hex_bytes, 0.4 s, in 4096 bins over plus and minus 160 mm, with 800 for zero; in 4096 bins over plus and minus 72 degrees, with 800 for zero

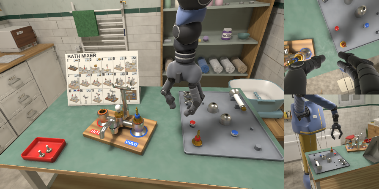R 118 365 478, 0 100 0, 84 0 -54, 36, tips 0 -30 177, 15 29 178, -15 28 178. Base. Camera 552, -3 54 84, 100 6 0

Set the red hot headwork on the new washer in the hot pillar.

8689928C780180650EC2C800800800800800800800800800800800800
